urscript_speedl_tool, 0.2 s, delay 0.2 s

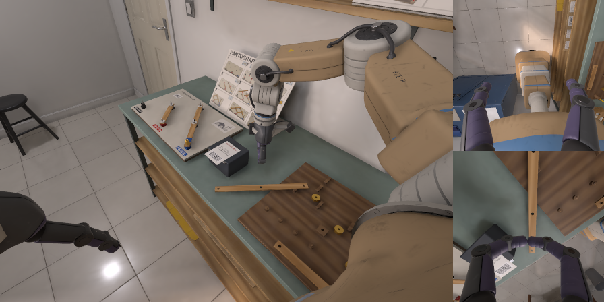R 108 501 511, 1 100 -2, -5 -2 -100, 0, tips 0 -10 129, 0 6 129. L -210 290 87, 0 100 -1, 76 0 65, 126, tips 0 75 146, 0 -74 147. Base. Head -40 42. Camera 640, 0 67 74, 100 0 0

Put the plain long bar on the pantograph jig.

speedl(in_tool([0.020, 0.018, 0.000, -0.04, 0.04, -0.03]), a=5) # right
rq_move(179) # right
set_thumb([0.000, 0.000, 0.000]) # right
set_index([0.000, 0.000, 0.000]) # right
speedl(in_tool([0.000, 0.000, 0.000, 0.00, 0.00, 0.00]), a=5) # left
rq_move(0) # left
set_thumb([0.000, 0.000, 0.000]) # left
set_index([0.000, 0.000, 0.000]) # left
set_base([0.000, 0.000, 0.00])
set_head([0.00, 0.00])
